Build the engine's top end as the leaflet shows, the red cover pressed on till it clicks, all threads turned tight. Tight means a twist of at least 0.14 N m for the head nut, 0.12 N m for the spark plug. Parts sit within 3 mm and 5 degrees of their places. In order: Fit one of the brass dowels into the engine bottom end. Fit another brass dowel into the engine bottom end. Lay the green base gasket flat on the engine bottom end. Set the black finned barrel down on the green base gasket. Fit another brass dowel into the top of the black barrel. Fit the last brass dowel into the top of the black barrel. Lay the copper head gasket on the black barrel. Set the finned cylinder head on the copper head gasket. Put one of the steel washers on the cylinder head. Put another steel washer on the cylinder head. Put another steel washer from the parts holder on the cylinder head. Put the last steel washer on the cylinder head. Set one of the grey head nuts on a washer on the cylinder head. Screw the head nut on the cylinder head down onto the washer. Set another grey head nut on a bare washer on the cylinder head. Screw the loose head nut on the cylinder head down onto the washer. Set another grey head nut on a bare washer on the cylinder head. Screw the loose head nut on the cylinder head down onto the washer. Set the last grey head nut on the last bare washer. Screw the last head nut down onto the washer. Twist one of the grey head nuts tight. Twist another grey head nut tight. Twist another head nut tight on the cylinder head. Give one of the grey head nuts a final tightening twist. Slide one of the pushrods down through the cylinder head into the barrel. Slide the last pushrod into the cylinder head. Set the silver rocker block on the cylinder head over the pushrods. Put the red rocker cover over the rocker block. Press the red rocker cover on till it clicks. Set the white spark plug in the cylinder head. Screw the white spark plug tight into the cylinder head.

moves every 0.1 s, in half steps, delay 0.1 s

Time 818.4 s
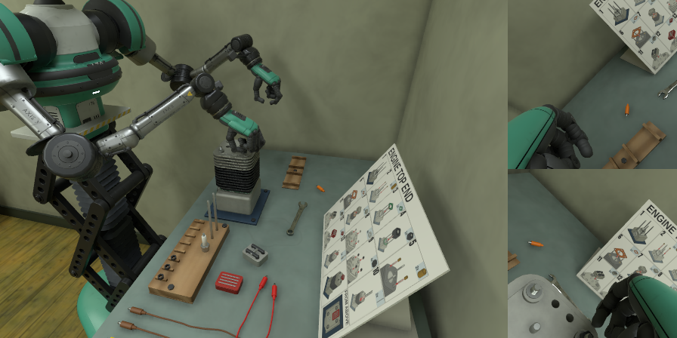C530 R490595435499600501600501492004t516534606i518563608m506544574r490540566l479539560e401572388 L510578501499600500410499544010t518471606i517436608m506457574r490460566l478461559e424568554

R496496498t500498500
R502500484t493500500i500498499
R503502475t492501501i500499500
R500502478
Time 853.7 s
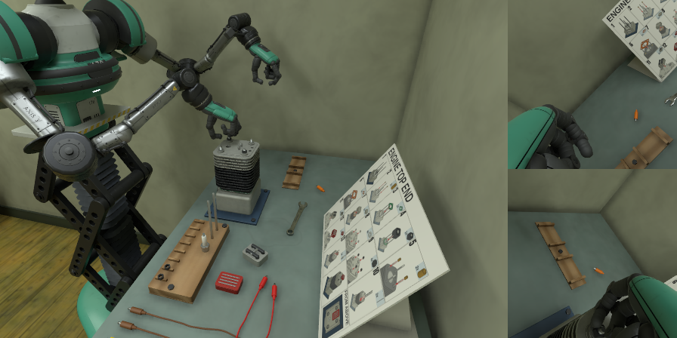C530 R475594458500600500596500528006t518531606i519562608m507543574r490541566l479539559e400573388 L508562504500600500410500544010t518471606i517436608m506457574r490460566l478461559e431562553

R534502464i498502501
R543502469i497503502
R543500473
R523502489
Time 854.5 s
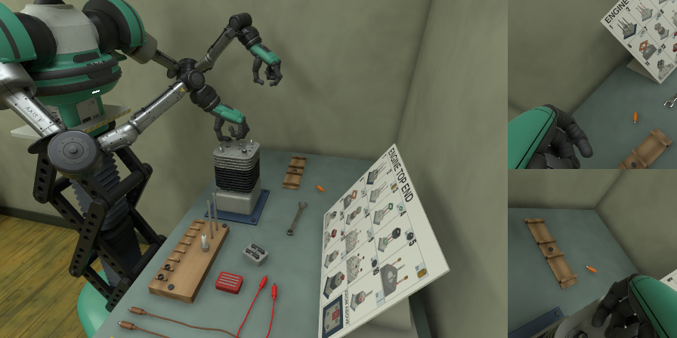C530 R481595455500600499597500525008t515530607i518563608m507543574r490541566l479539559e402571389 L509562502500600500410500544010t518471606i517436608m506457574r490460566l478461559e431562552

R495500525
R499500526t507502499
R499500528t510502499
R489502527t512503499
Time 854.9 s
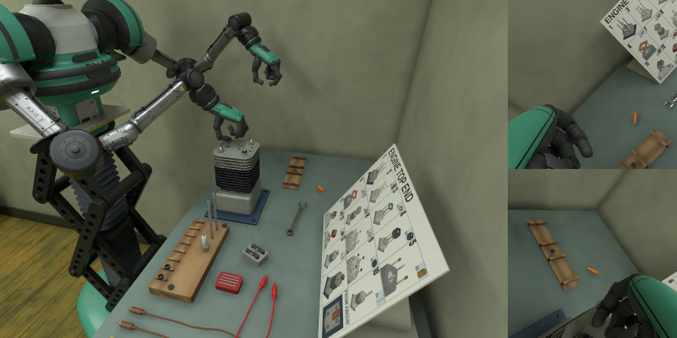C530 R480594457500600499597500525009t510529607i518563608m507543574r490541566l479539559e403571391 L509562501500600501410500544010t518471606i517436608m506457574r490460566l478461559e431562553

R475502525t513503498
R470502515t513504497
R475500491t500501499
R488498481t496499501
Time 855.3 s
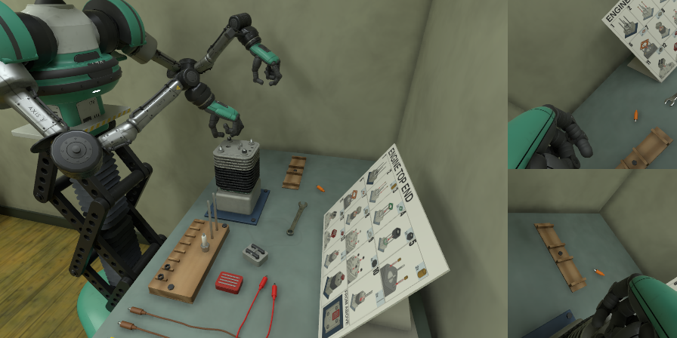C530 R476595460500600499597500526006t523532605i518563608m507543574r490541566l479539559e402573391 L509563503500600500410500544010t518471606i517436608m506457574r490460566l478461559e431562553

R502498484
R509500487t497499501
R510500483
R509500475
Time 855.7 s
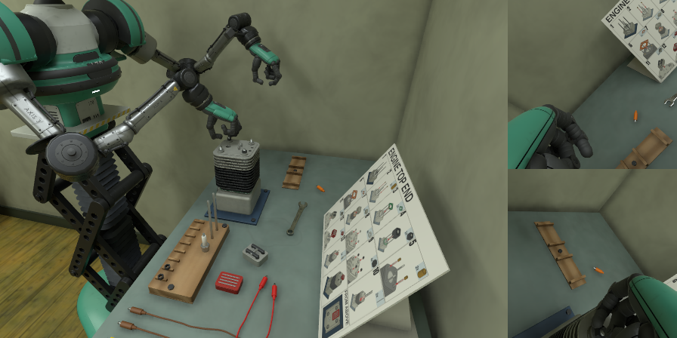C530 R475595458500600500596500527006t518531607i518562607m507543574r490541566l479539559e400573390 L509562503500600500410500544010t518471606i517436608m506457574r490460566l478461559e431562553

R509498469
R506498465
R508500461
R520500462
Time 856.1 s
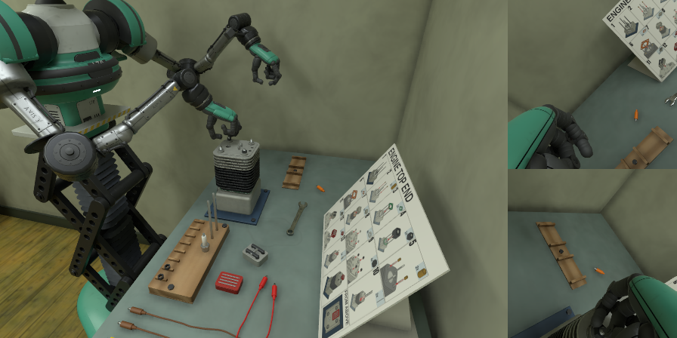C530 R475594458500600500596500528007t518531607i519564608m507543574r490541566l479539559e400573388 L509562504500600500410500544010t518471606i517436608m506457574r490460566l478461559e431562553

R532500462
R532500460i498500500
Ri497502501
Ri499500500
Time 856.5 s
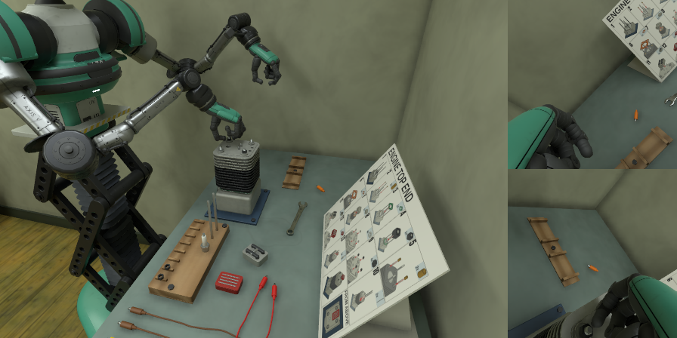C530 R479595453500600498597500526007t518531607i518563608m507543574r490541566l479539559e401572388 L509562503500600500410500544010t518471606i517436608m506457574r490460566l478461559e431562553

hold
hold
R499498508
R500488496t500499500i500501500
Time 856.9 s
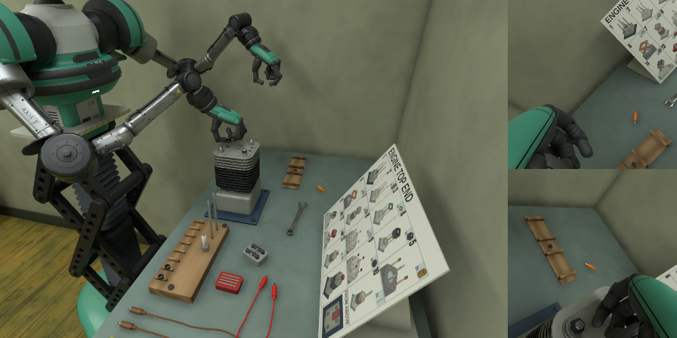C530 R479595452500600499597500526007t518531607i518563608m507543574r490541566l479539559e400572387 L509562502500600500410500544010t518471606i517436608m506457574r490460566l478461559e431562552

R498472478e504488481
R485466453
R470474427
R454490411500498500500
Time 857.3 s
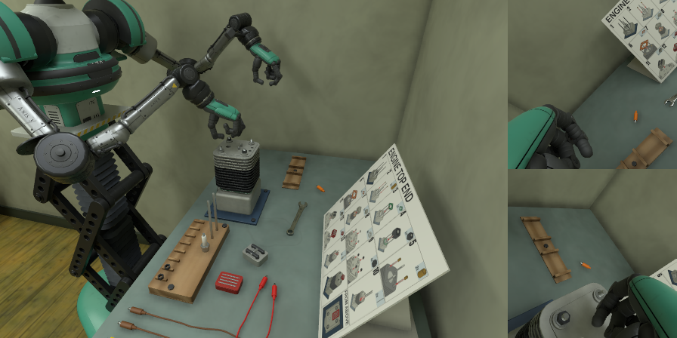C530 R477590447500600499597500526008t518530607i518564608m507543574r490541566l479539559e400570383 L509562502500600500410500544010t518471606i517436608m506457574r490460566l478461559e431562553

R447504405
R444518408
R444534414500498502500
R443548418
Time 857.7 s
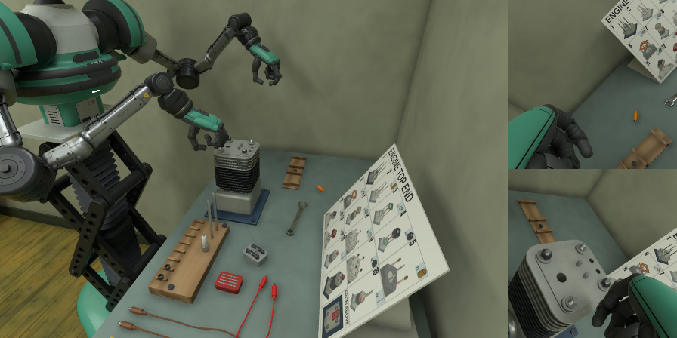C530 R466591428501600499596499527008t518530607i518564608m507543574r490541566l479539559e386571368 L509562502500600500410500544010t518471606i517436608m506457574r490460566l478461559e431562553

R443556424
R448560425500500500500
R455562422
R461564420
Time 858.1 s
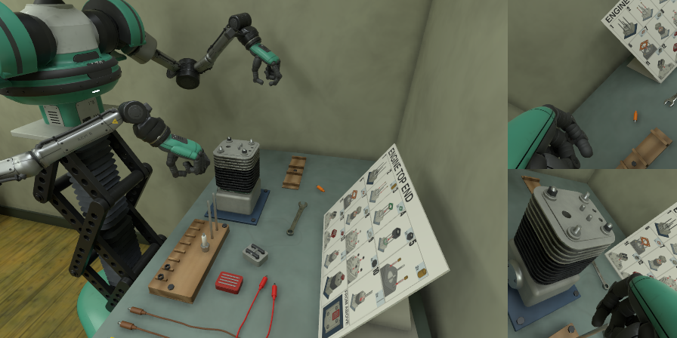C530 R454603412500600500596500528008t518530607i518564608m507543574r490541566l479539559e366568356 L509562502500600500410500544010t518471606i517436608m506457574r490460566l478461559e431562553

R467564417e437450459
R474564414
R478564412
R480564414
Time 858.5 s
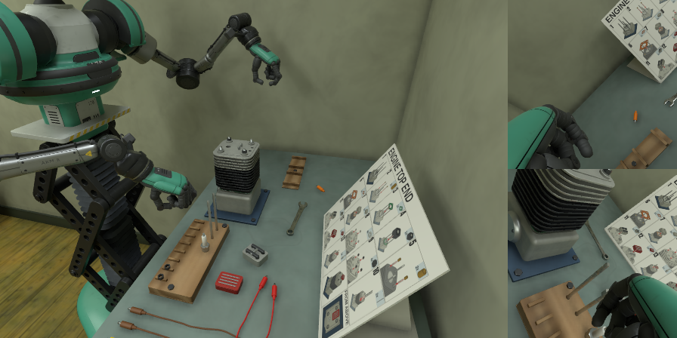C530 R447616394500600500596500528008t518530607i518564608m507543574r490541566l479539559e352558347 L509562502500600500410500544010t518471606i517436608m506457574r490460566l478461559e431562553

R482564413
R485560417
R488552427
R489542441
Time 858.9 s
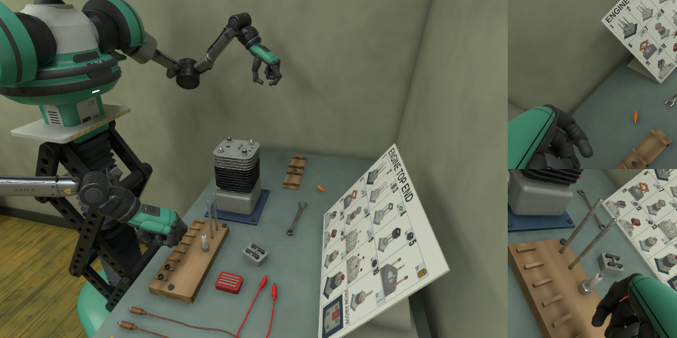C530 R444629377500600500596500528008t518530607i518564608m507543574r490541566l479539559e347552344 L509562502500600500410500544010t518471606i517436608m506457574r490460566l478461559e431562553

R493530458498500498500
R495518474
R497508488
hold
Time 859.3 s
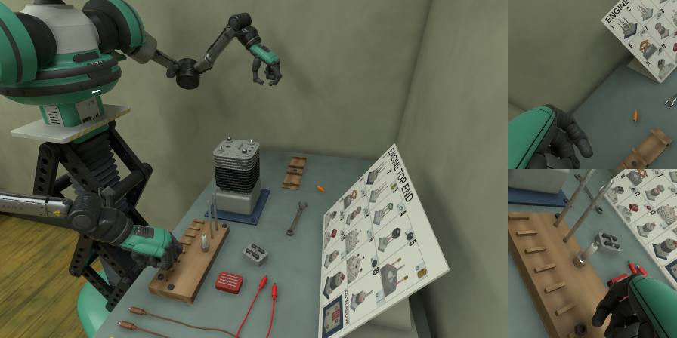C530 R442635369501600499596499528008t518530607i518564608m507543574r490541566l479539559e346550343 L509562502500600500410500544010t518471606i517436608m506457574r490460566l478461559e431562553

hold
hold
R509508509500496502500
R518518516500494502500
R516524514500496502500
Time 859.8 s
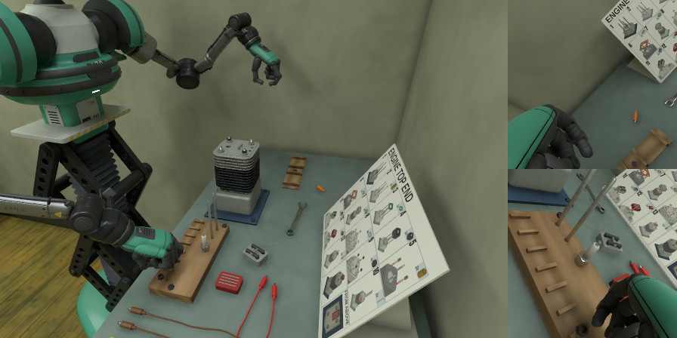C530 R443636370500600499596500529008t518530607i518564608m507543574r490541566l479539559e346551344 L509562502500600500410500544010t518471606i517436608m506457574r490460566l478461559e431562553

R507524507
R500514502
hold
hold
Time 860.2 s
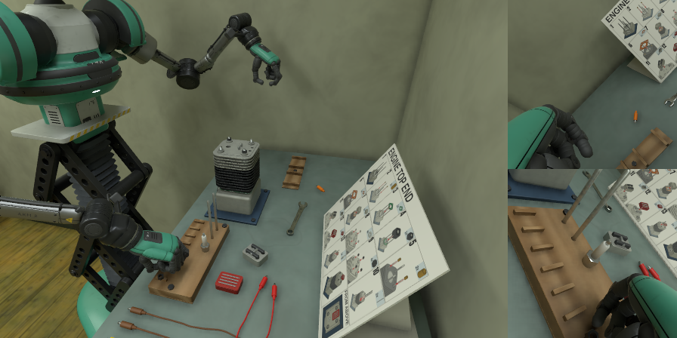C530 R445640371500600499595501530008t518530607i518564608m507543574r490541566l479539559e349555346 L509562502500600500410500544010t518471606i517436608m506457574r490460566l478461559e431562553

R500500500
Rt500503500i500497500
Rt500505500i501495500
Ri501495500
Ri501495500
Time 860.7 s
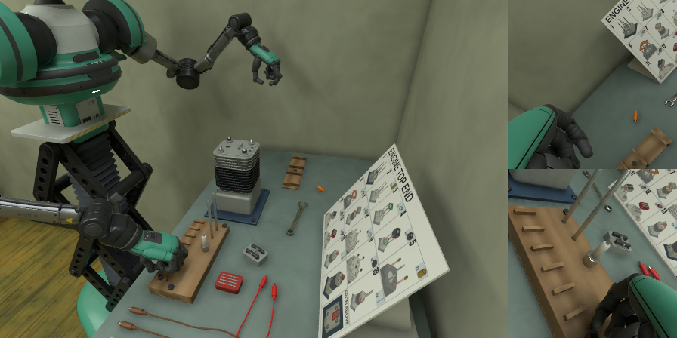C530 R445640371500600499595501530003t518534607i518561608m507543574r490541566l479539559e349555346 L509562502500600500410500544010t518471606i517436608m506457574r490460566l478461559e431562553

Rt500498500i500499500
Rt500499498i500498498m500500499r500500499
Rt500502498i500497498m500500497r500500497l500500498
hold
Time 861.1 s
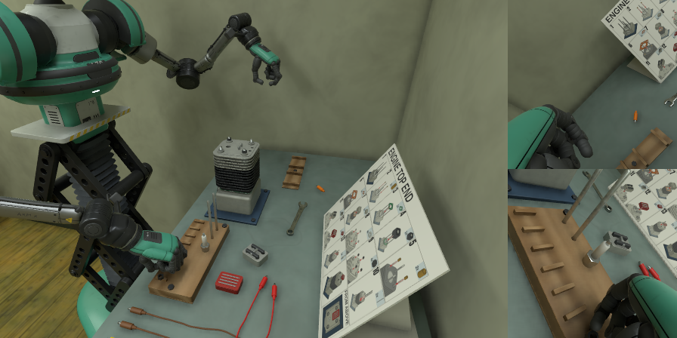C530 R445640371500600499595501530003t517533606i519558607m507543573r490541565l479539559e349555346 L509562502500600500410500544010t518471606i517436608m506457574r490460566l478461559e431562553

Rt501503499i501497499m500500497r500500497l501500497
Rt501503499i501496499m500500497r500500497
Rm500500497l501501498
R500498500t500503499m500500497r500500497l500500498
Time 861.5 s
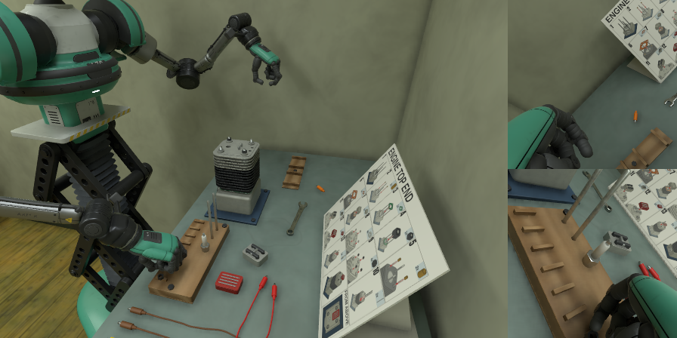C530 R445640371500600499595501530002t518534606i519558608m507544569r490540562l479539556e349555346 L509562502500600500410500544010t518471606i517436608m506457574r490460566l478461559e431562553

R500488500m500500497l500500498
R502474504
R508456519500502500500t500504499i500496498m500501498r499501498l500501499
R514440537
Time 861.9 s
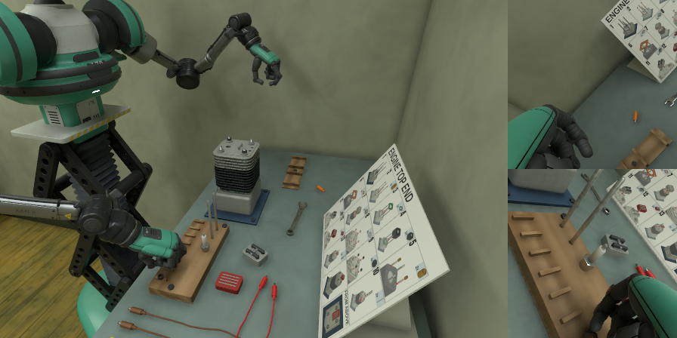C530 R445636372500600499595501530001t518534606i519558608m507544566r491540559l479539554e348554345 L509562502500600500410500544010t518471606i517436608m506457574r490460566l478461559e431562553

R520428554500504500500
R525420564500506500500m500500499r500501499l500501499
R528416569
R528418571500504500500
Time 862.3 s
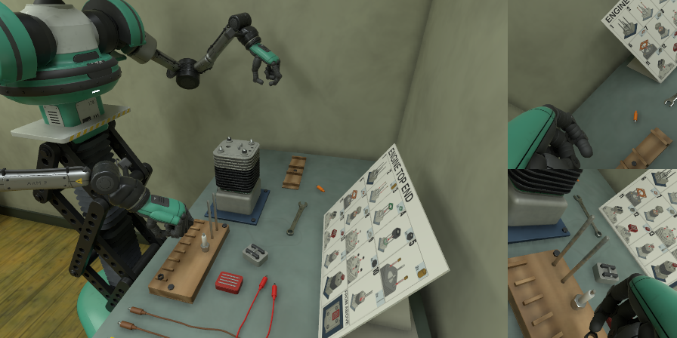C530 R450621383500600499596501527002t517534607i518557608m507544565r490542558l478541553e350554345 L509562502500600500410500544010t518471606i517436608m506457574r490460566l478461559e431562553

R530422573502506500500
R534426575
R543430578500504500500
R547436579
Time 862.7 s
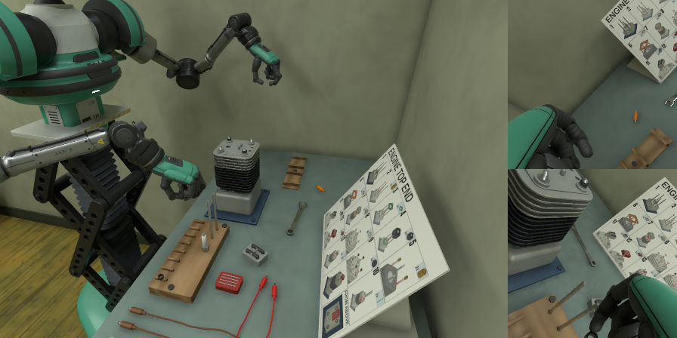C530 R457605398500600500597500524002t517534607i518557608m507544564r490542558l478541552e359561349 L509562502500600500410500544010t518471606i517436608m506457574r490460566l478461559e431562553

R548444585
R548452587
R543460594500498500500
R537466597
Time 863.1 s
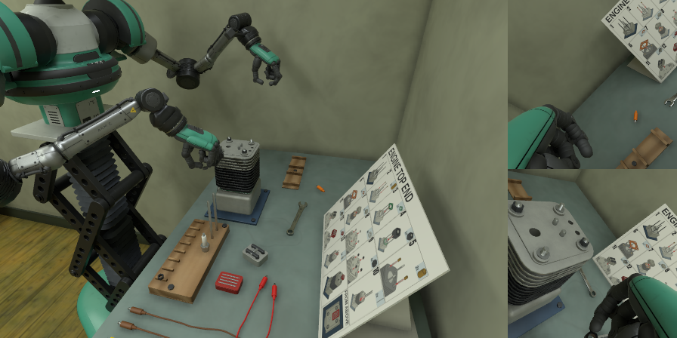C530 R467594416500600499597501523002t517534607i518557608m507544564r490542558l478541552e377568359 L509562502500600500410500544010t518471606i517436608m506457574r490460566l478461559e431562553

R528472591500496498500
R523478578500496498500
R514490557
R508500535502498500500
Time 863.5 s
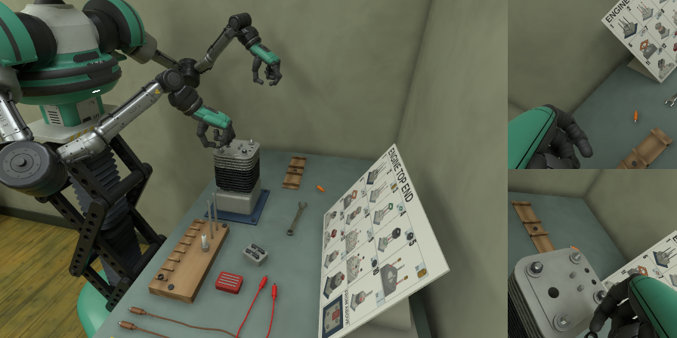C530 R473589434500600499597500525002t517534607i518557608m507544564r490542558l478541552e392570371 L509562502500600500410500544010t518471606i517436608m506457574r490460566l478461559e431562553

R504502516
hold
hold
hold
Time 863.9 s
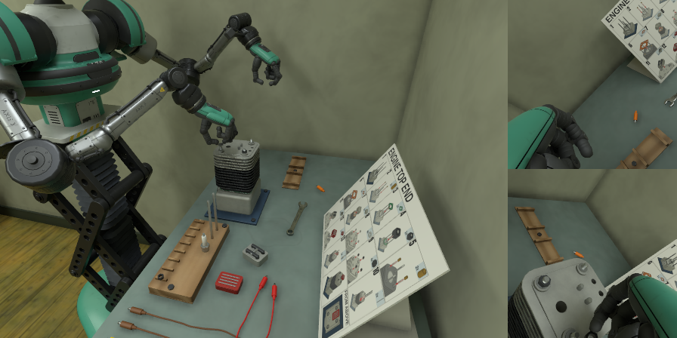C530 R474589437500600500597500526002t517534607i518557608m507544564r490542558l478541552e394570374 L509562502500600500410500544010t518471606i517436608m506457574r490460566l478461559e431562553

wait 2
R500500502504500502500
R498500502508500503500
R498500502512500503500e493500493
R498500502512500501500
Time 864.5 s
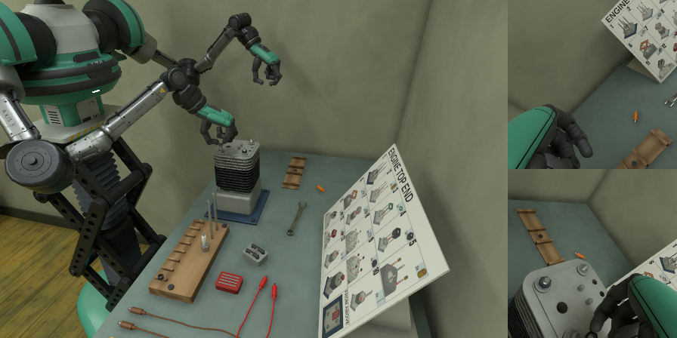C530 R474590437499600503597500526002t517534607i518557608m507544564r490542558l478541552e394571374 L509562502500600500410500544010t518471606i517436608m506457574r490460566l478461559e431562553

R500500502512500501500
R498500504512500503500
R498500502512500503500
R498500502512500503500
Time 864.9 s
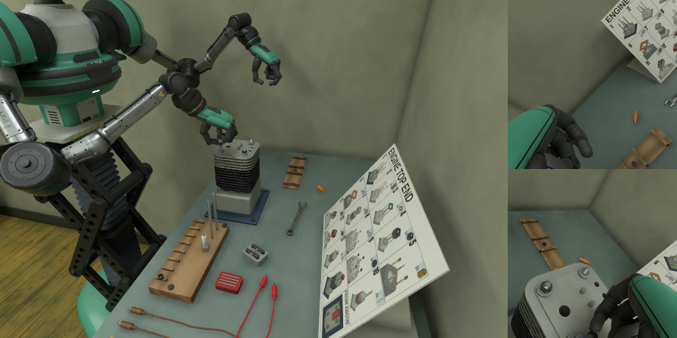C530 R474590438498599511597499526002t517534607i518557608m507544564r490542558l478541552e392571373 L509562502500600500410500544010t518471606i517436608m506457574r490460566l478461559e431562553

R500500502512500503500
R498502502512500503500
R498502502512500503500
R498502502512500503500
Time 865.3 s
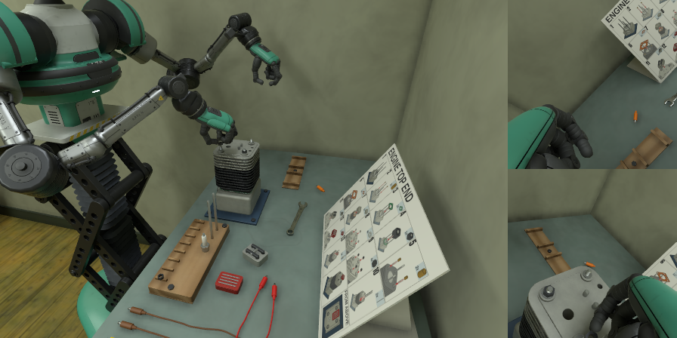C530 R473590439496598520597498526002t517534607i518557608m507544564r490542558l478541552e390572373 L509562502500600500410500544010t518471606i517436608m506457574r490460566l478461559e431562553

R500502502510500503500
R498506502508500501500
R500506502
R500504500502500500500
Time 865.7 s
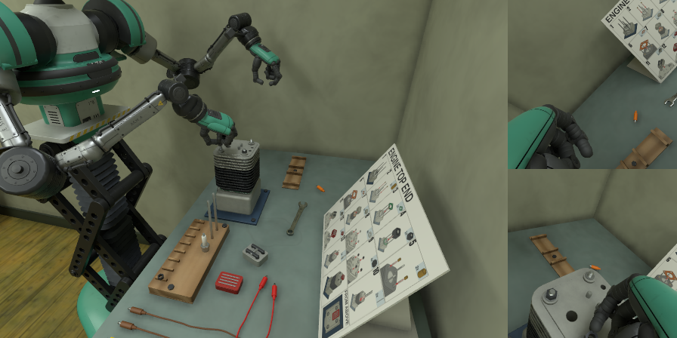C530 R473591440495596528597498525002t517534607i518557608m507544564r490542558l478541552e388573373 L509562502500600500410500544010t518471606i517436608m506457574r490460566l478461559e431562553

R500502500
R500502500
R502502500
R502502500
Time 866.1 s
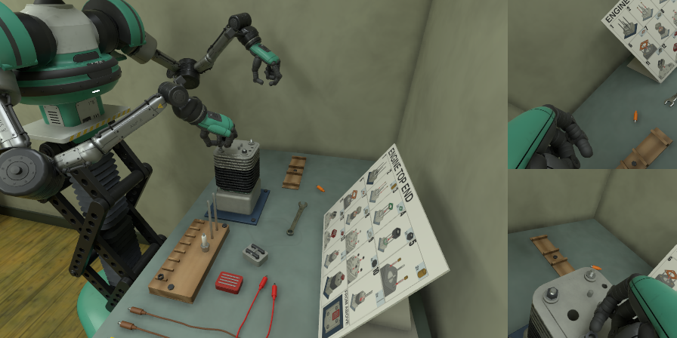C530 R473591440495596528597498525002t517534607i518557608m507544564r490542558l478541552e388574373 L509562502500600500410500544010t518471606i517436608m506457574r490460566l478461559e431562553

R502502500
R500502500t501505497
R500502500
R500502500
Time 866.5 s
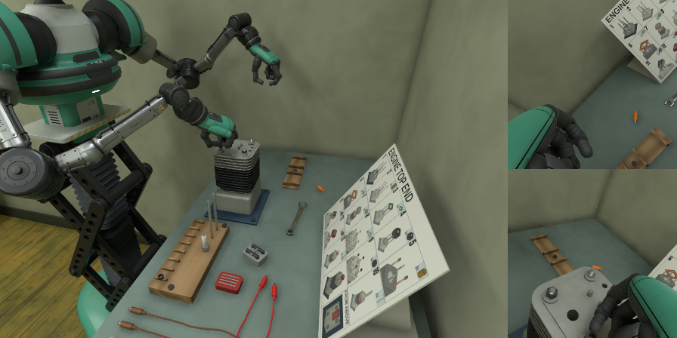C530 R474592440495596528597498526002t518534607i518557608m507544564r490542558l478541552e388574373 L509562502500600500410500544010t518471606i517436608m506457574r490460566l478461559e431562553

R500502500
R500502500
R500502500
hold
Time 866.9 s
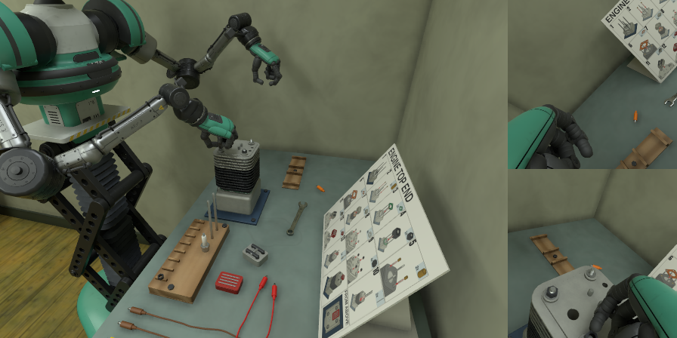C530 R474592440495596528597498525002t518534606i518557608m507544564r490542558l478541552e387574373 L509562502500600500410500544010t518471606i517436608m506457574r490460566l478461559e431562553

hold
hold
hold
R500500500490500497500t500502499i500498499
